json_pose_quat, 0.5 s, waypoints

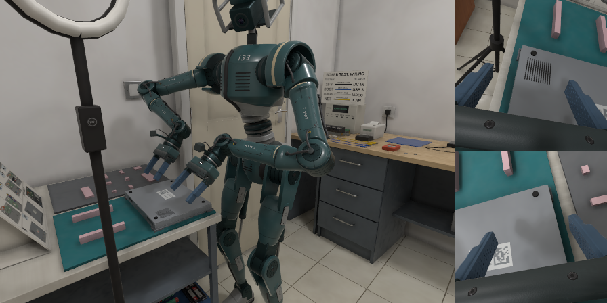R 419 -134 891, 68 4 -73, -1 -100 -6, 94. L 416 103 897, 79 -5 -61, -1 -100 7, 94. Base. Camera 747 775 1234, -58 -76 -27, -79 61 -2
{"right": {"position": [0.419, -0.134, 0.891], "rotation": [0.026, -0.930, 0.013, -0.367], "gripper": 0.094}, "left": {"position": [0.416, 0.103, 0.897], "rotation": [0.032, 0.898, 0.010, 0.438], "gripper": 0.094}, "base": [0.000, 0.000, 0.000]}

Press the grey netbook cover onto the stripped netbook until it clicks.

{"right": {"position": [0.419, -0.135, 0.929], "rotation": [0.026, -0.931, 0.012, -0.365]}, "left": {"position": [0.417, 0.128, 0.934], "rotation": [0.032, 0.899, 0.009, 0.436]}}
